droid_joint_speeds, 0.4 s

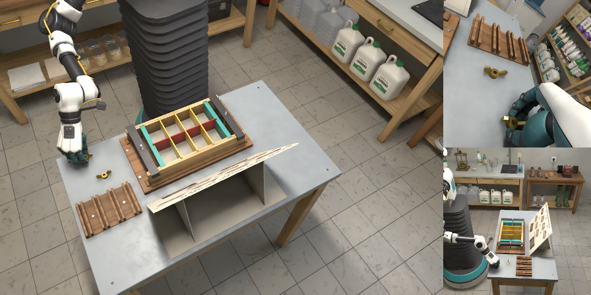R joints -5 54 86 29 -52 44, 414 -601 15, 0 0 -100, 80 -60 1, 15, tips 15 30 125, 24 61 126, 6 59 126, -10 40 66, -21 39 59. Torso joints 391. Base. Camera 1154 -610 970, -43 36 -83, 60 80 4

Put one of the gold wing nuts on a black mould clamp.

[0.00, 0.00, 0.00, 0.00, 0.00, 0.00, 1.00, 0.002, 0.021, -0.009, -0.002, -0.007, -0.004, 0.000, -0.004, -0.006, 0.000, 0.000, -0.008, 0.002, 0.000, -0.008, 0.000, 0.000, 0.000, 0.000]
